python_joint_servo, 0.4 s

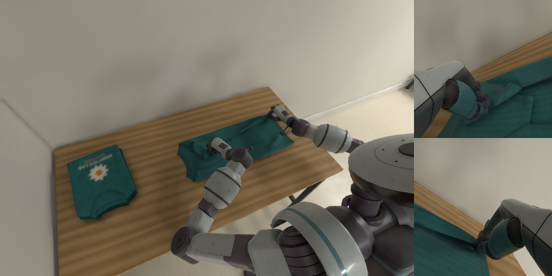R joints 51 53 -44 108 -10 -42 70, 802 -293 35, 58 -1 -82, 82 2 58, 0, tips 20 49 154, 30 61 154, 6 62 154. L joints 53 37 -50 122 -13 -93 73, 687 171 42, 35 15 -93, -85 -37 -37, 0, tips 19 -53 153, 31 -61 154, 6 -64 154. Torso joints 448. Base. Camera 99 501 1080, 53 -26 -81, -40 -92 3
right.servo_j([0.892, 0.918, -0.764, 1.881, -0.180, -0.738, 1.230])
right.gripper.move(0.000)
right.move_thumb(0.020, 0.049, 0.154)
right.move_index(0.030, 0.061, 0.154)
right.move_middle(0.006, 0.062, 0.154)
left.servo_j([0.924, 0.645, -0.864, 2.134, -0.221, -1.626, 1.273])
left.gripper.move(0.000)
left.move_thumb(0.019, -0.053, 0.153)
left.move_index(0.031, -0.061, 0.154)
left.move_middle(0.006, -0.064, 0.154)
torso.move(0.448)
base.move(0.000, 0.000, 0.000)

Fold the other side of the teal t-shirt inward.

right.servo_j([0.883, 0.922, -0.761, 1.889, -0.184, -0.741, 1.234])
right.move_thumb(0.025, 0.085, 0.137)
right.move_index(0.028, 0.039, 0.144)
right.move_middle(0.007, 0.052, 0.149)
left.servo_j([0.914, 0.646, -0.866, 2.149, -0.229, -1.635, 1.275])
left.move_thumb(0.026, -0.086, 0.137)
left.move_index(0.028, -0.040, 0.143)
left.move_middle(0.007, -0.053, 0.148)
